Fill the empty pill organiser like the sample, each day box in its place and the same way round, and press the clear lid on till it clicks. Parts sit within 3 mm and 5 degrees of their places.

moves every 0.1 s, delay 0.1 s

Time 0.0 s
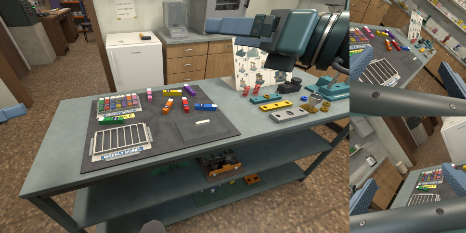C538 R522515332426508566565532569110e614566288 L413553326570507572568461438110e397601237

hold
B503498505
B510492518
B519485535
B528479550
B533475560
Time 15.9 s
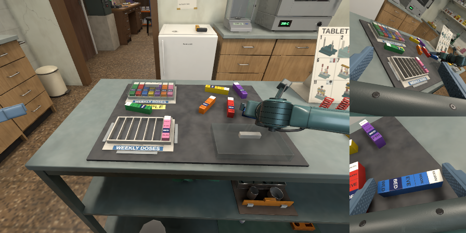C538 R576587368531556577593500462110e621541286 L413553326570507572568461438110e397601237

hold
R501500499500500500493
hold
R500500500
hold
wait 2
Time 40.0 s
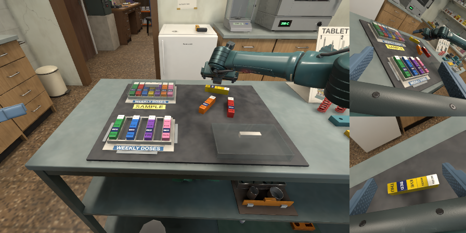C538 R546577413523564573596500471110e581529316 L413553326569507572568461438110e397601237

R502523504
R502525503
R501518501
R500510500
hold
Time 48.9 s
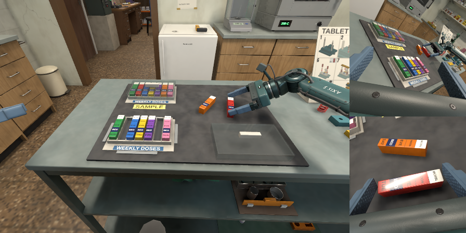C538 R551587379418555518521500598110e612550296 L413553326570507572568461438110e397601237

hold
R500500500500500500493
hold
hold
R500500500500500500493
R500500500500500500504
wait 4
R500485500
R498470499
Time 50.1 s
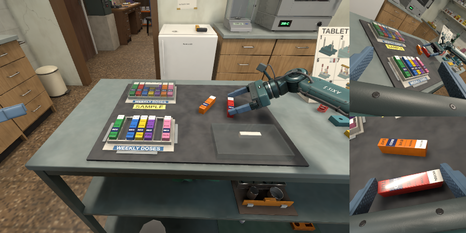C538 R551587379418555518521500598104e612550296 L413553326570507572568461438110e397601237

R488464496
R477468492500498501500
R464480488500497501500
R454493485500497500500
R450499484500497500500e494497506
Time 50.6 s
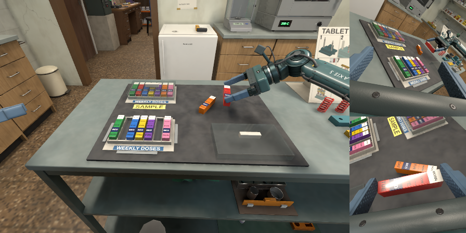C538 R541571376418554516519500598104e612545297 L413553326570507572568461438110e397601237

R450500483500497500500e492496508
R451500483500497500500e489496511
R451500483500496500500
R451500483500497500500
R451500484500497501500
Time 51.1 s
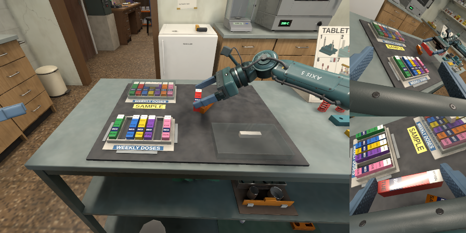C538 R513571366417555511513500599104e607543302 L413552326569507572568461438110e397600237

R451500484500497500500
R450500483500497500500
R450500483500497500500
R451500483500497500500
R451500484501497500500e470491515
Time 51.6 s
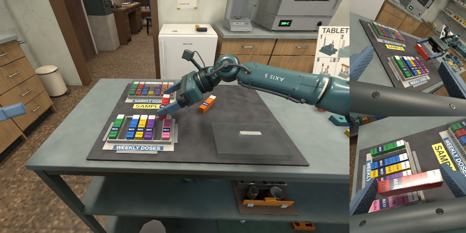C538 R486571356417555506507501600104e594541311 L413552326569507572568461438110e397600237

R452501484500496500500e467492514
R454502484500497500500
R458506485500497500500
R472513491
R487520496
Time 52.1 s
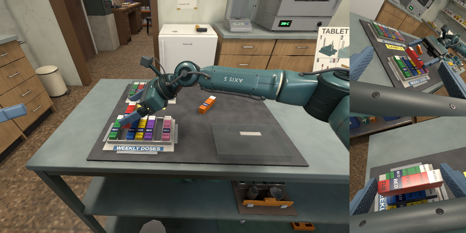C538 R460573347417555501501500600104e576539318 L413553326569507572568461438110e397601237

R497514499500500501500
hold
hold
hold
R500506501
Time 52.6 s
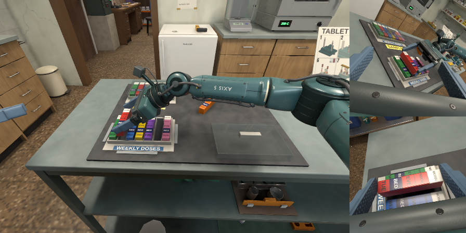C538 R457578346416555500500500600104e573542318 L413553326570507572568461438110e397601237

R501512501
R501513500
R501511500
R500510500
R500509500500500500510
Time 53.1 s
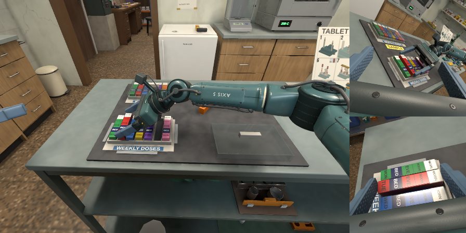C538 R457584346416555500500500600104e573545318 L413553326569507572568461438110e397601237

R500506500
hold
hold
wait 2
R501484501
R506470503500501500500
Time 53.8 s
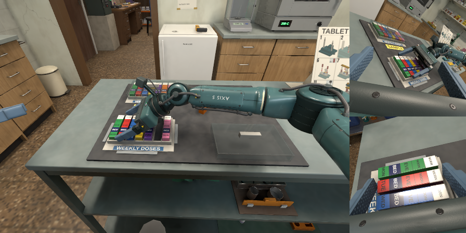C538 R457586346416555500500500600110e573547318 L413553326569507572568461438110e397601237

R520472509500505500500
R533481516500508500500
R543491521500510500500
R547498522500511500500e533492487
R548502523500511500500
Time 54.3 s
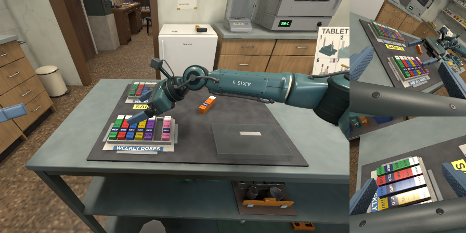C538 R470574353417555510512500599110e584539315 L413553326570506572568461438110e397601237

R547501523500511500500
R548502523499511500500
R548502523500511500500
R548502523500511499500
R548502523500511499500
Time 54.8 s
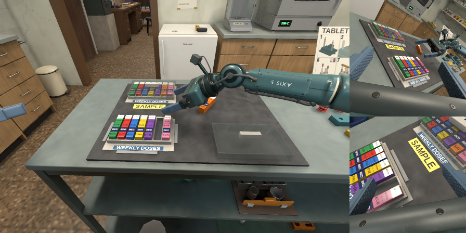C538 R494575365420555525531501595110e601538306 L413552326570507572568461438110e397601237

R548502523500511500500
R547502522500511500500e517500485
R542501520500510500500e513497487
R536501517500508500500
R527501513500506500500
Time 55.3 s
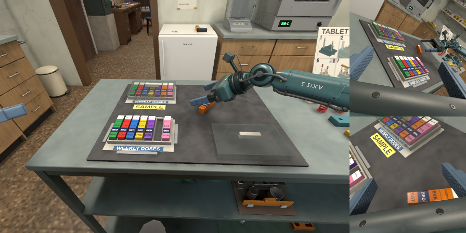C538 R522576379428555543551500586110e611539298 L413553326570506572568461438110e397601237

R518500509500505500500
R509500504
hold
hold
hold
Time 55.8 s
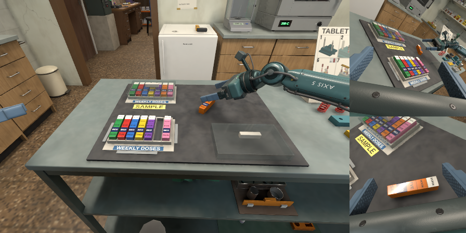C538 R531576383431555547557500582110e613539296 L413553326570507572568461438110e397601237

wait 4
R496513502
R494524504
R496525503
R498519501
R500511500
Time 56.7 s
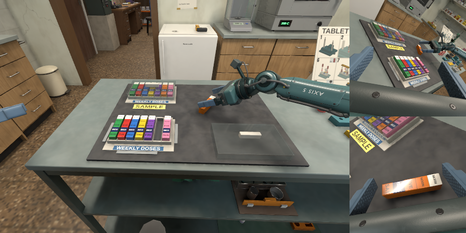C538 R529584384431555547557500582110e611542298 L413553326569507572568461438110e397601236

hold
hold
R500500500500500500493
hold
R500500500500500500493
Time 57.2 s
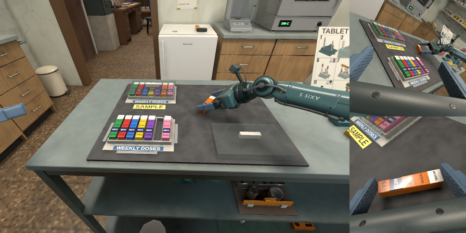C538 R529587384431555547557500582105e611544298 L413553326570507572568461438110e397601237

hold
hold
R500500500500500500493
R500500500500500500504
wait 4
R500484500
R497468498500499500500
R488463490500496499500
R477469482500492500500
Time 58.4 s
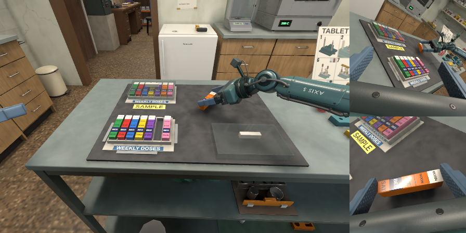C538 R529580383431555547557500582104e612541298 L413553326570507572568461438110e397601237

R465482473500487500500
R457494467500484500500e492497507
R455500464500483500500
R455500464500483500500
R456500464500483500500
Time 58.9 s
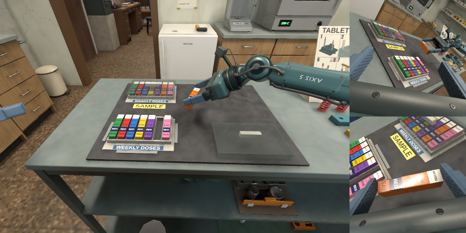C538 R510571368422556529535500594104e608537301 L413552326569507572568461438110e397600237

R456501464500483501500
R457503465500484501500
R462506468500486500500
R475513479500490500500
R488520490
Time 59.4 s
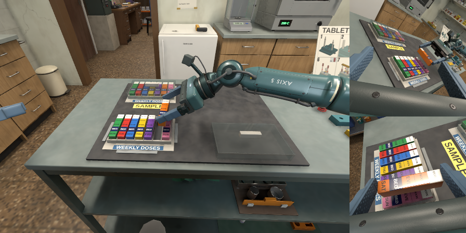C538 R487572348417555504505500600104e598540308 L413552326569507572568461438110e397600237

R496515497500499500500
hold
hold
hold
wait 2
R501500501
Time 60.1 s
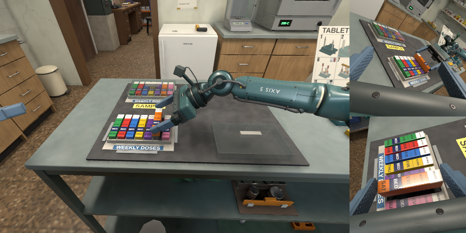C538 R483578345417555501501500600104e596543310 L413552326570507572568461438110e397600237

hold
hold
hold
R501506500
R501512500499500500500e499504500
R500513500e499505500
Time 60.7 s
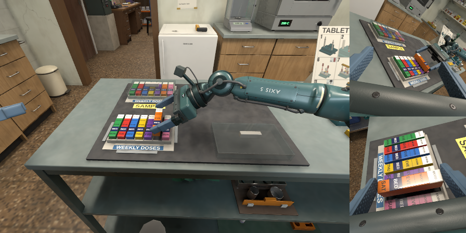C538 R484579346417555501501500600104e596543309 L413552326570507572568461438110e397600237

R499511500e499505500
R500511500e498504501
R500508500500500500510
R500505500
hold
